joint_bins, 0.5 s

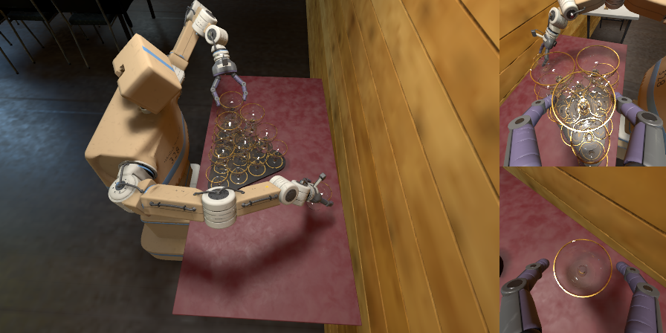R joints 109 15 -121 54 -28 19 -162, 682 -132 109, 51 43 -74, 64 -77 0, 106, tips 0 -61 146, 0 61 147. L joints 150 61 -94 133 -44 32 -144, 321 126 337, 26 -72 -64, -94 -34 0, 85, tips 0 52 146, 0 -49 146. Torso joints 306. Base. Camera 425 -616 1009, -3 55 -84, 100 5 0

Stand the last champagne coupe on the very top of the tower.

124 128 127 128 131 126 127 190 128 132 128 128 123 128 123 131 127 134 129 122 126 142 128 128 128 128 128 128 128 128 128 128
